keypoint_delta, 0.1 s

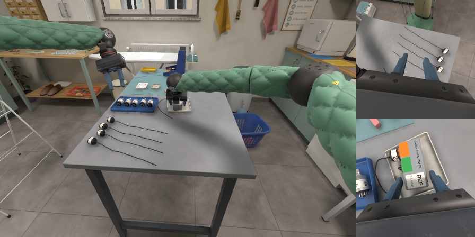R -1 462 821, 5 84 53, 100 1 -10, 70. L -261 271 634, 26 78 -56, -96 27 -7, 41. Camera 502, 0 57 82, 100 0 0

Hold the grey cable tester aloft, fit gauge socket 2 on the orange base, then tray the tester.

R499464496499499500499499500 L500500499500499501500499501
